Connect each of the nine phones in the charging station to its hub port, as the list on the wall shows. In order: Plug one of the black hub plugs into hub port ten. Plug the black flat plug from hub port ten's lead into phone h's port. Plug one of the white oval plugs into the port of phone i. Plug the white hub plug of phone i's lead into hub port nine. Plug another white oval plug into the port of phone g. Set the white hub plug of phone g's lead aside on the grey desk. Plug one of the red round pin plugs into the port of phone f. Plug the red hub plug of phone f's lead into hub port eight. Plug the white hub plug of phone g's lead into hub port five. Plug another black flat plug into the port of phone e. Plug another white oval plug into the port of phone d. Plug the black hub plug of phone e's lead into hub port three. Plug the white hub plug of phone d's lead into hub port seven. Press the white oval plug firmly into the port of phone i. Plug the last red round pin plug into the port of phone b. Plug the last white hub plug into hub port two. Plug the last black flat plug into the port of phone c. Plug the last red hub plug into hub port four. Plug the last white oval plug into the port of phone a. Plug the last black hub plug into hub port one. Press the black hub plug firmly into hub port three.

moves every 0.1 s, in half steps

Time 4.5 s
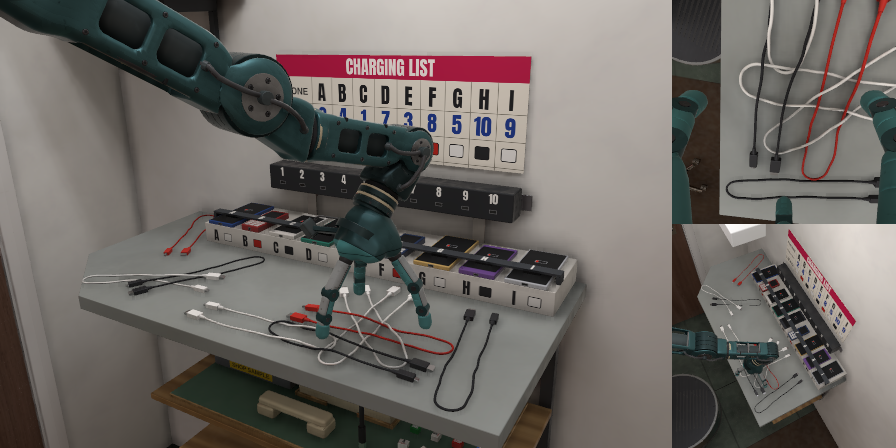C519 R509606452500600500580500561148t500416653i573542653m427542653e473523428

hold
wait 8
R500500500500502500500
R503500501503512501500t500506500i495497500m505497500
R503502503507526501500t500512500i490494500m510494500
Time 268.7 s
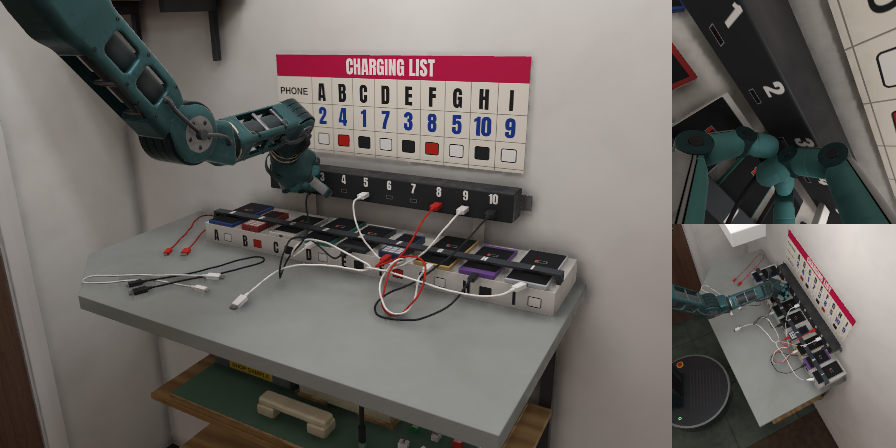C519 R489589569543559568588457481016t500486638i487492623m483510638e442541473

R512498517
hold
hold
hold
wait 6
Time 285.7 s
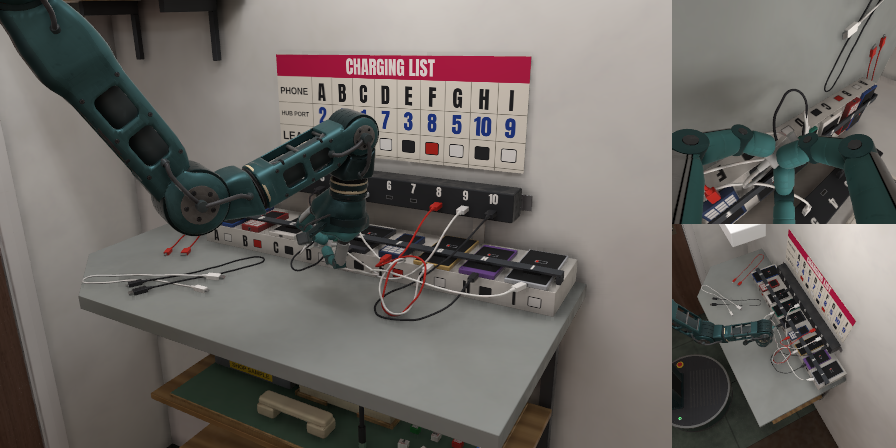C519 R492599506471571564481430569008t500482637i502501632m485508637e449560450

R536482512515548515500m507498496
R537480514514550518500m507498496
R535478515513550520500m507498495
R536478517510548522500m507498495
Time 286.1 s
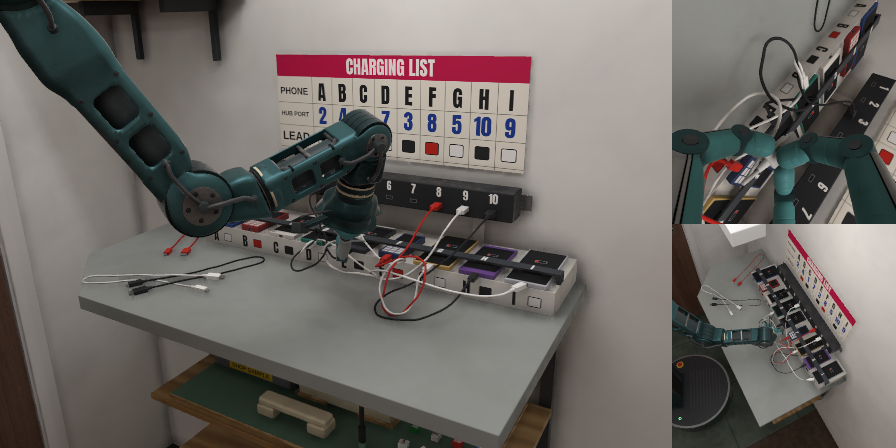C519 R501594509490561579515423562008t500482637i502501632m485508637e451559448

R536478517508548523500m507498496
R537478519507548525500m507498496
R535480520505548526500m507498496
R534480522503548527500t500505497i499500500m508498495
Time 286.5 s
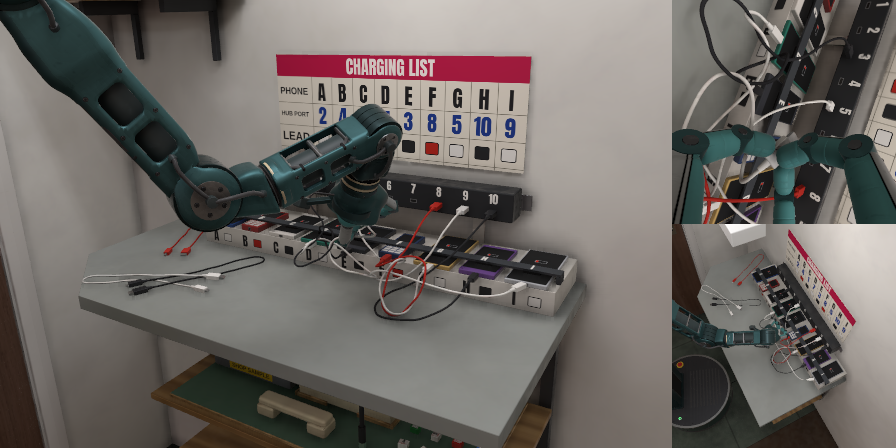C519 R508590513506557582546425548008t500482637i502501632m485508637e454557448

R532484523501546528500t500504498i500500501m507498496
R534486522500544529500t500505497i499500500m508498495
R532490523499544531500t500506497i498499499m509497494
R532494523499546531500t500507496i497498498m511496493
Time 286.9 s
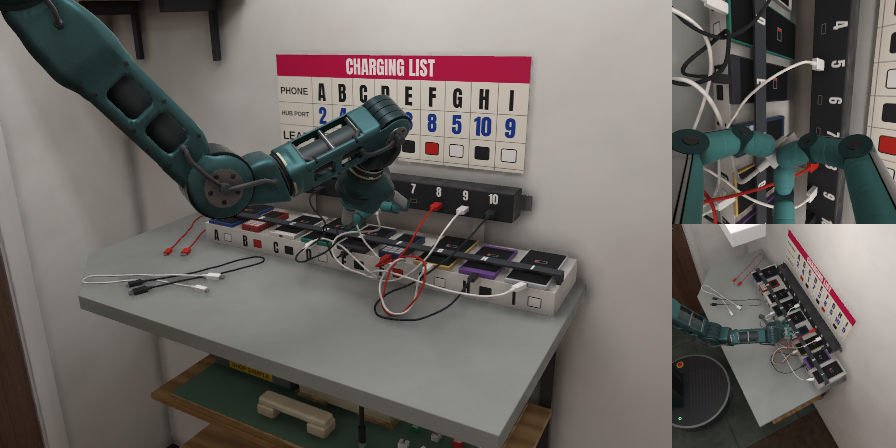C519 R517586518523560576577440524008t500482637i502501632m485508637e458554451

R531502526496546530500t500508495i496498497m512496492
R529506526495544528500m513495491
R526508524497538523500t500510494i497498498m514494490
R520510520497534519500t500508495i501500501m512495491
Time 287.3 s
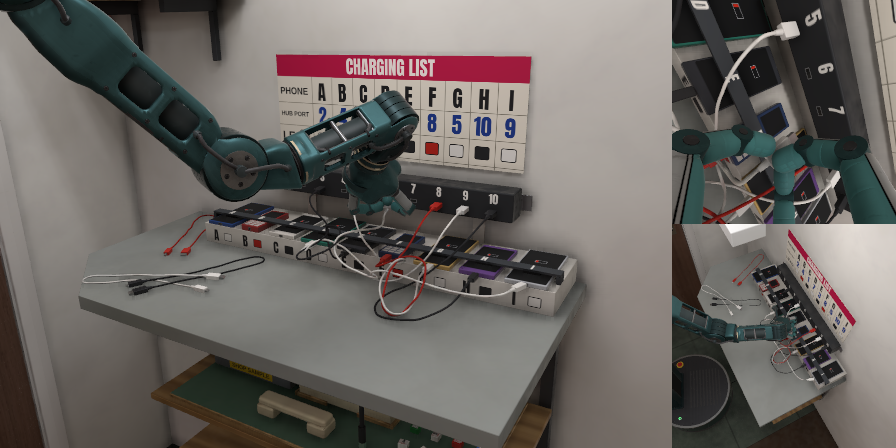C519 R523587523533568566591458498007t500483637i498499630m485508637e462549455

R514510516499526513500i503502503m511496492
R509508511500518509500t500507495i504502504m511496492
R506504504m511496492
Ri501501502m511495492
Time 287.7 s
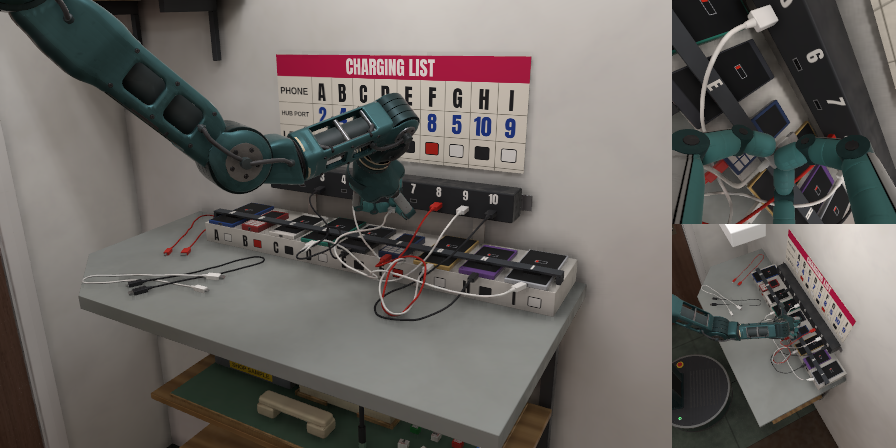C519 R526589526536571560593465485007t500483637i500500631m485509637e463547457

R502500499500500500500m511495492
Rm511495492
Rm511495492
R497498499
R497494499
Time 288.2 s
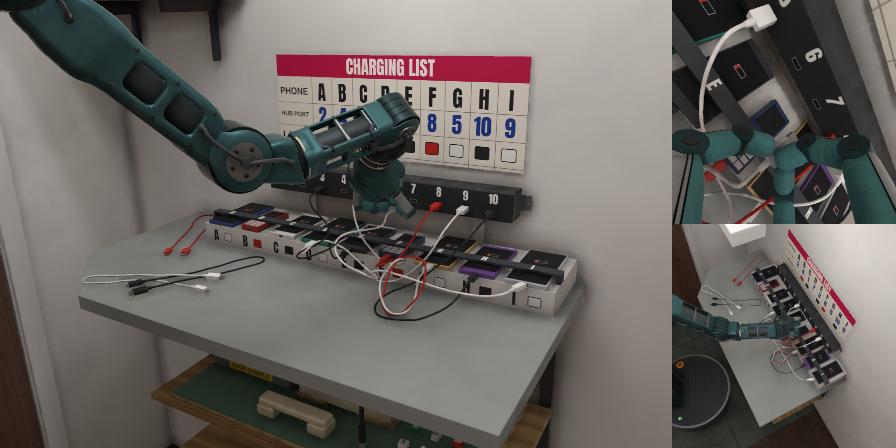C519 R526589526536571560593465485007t500483637i501500632m485509637e463547457

R500486500
R501474502
R500466500
R500462500
